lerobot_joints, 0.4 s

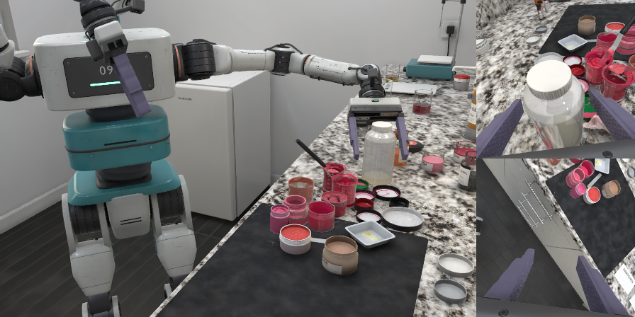R joints 163 10 -124 110 -32 47 155, 371 45 258, 31 28 -91, 94 0 33, 68. L joints 108 114 -110 83 -45 58 -71, 396 612 80, 76 -33 -56, -40 -92 0, 106. Torso joints 372. Camera 1251 -31 508, -88 28 -39, 31 95 -3
{"right_j1.pos": 163.3, "right_j2.pos": 10.3, "right_j3.pos": -123.6, "right_j4.pos": 110.4, "right_j5.pos": -32.4, "right_j6.pos": 46.8, "right_j7.pos": 155.3, "right_grip.pos": 53, "left_j1.pos": 108.5, "left_j2.pos": 114.1, "left_j3.pos": -109.7, "left_j4.pos": 83.1, "left_j5.pos": -45.4, "left_j6.pos": 57.6, "left_j7.pos": -70.6, "left_grip.pos": 83, "t1.pos": 371.8}

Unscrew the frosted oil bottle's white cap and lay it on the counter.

{"right_j1.pos": 163.3, "right_j2.pos": 10.3, "right_j3.pos": -123.6, "right_j4.pos": 110.4, "right_j5.pos": -32.4, "right_j6.pos": 46.8, "right_j7.pos": 155.3, "right_grip.pos": 53, "left_j1.pos": 108.5, "left_j2.pos": 114.0, "left_j3.pos": -110.1, "left_j4.pos": 83.0, "left_j5.pos": -45.3, "left_j6.pos": 57.3, "left_j7.pos": -70.8, "left_grip.pos": 51, "t1.pos": 371.8}
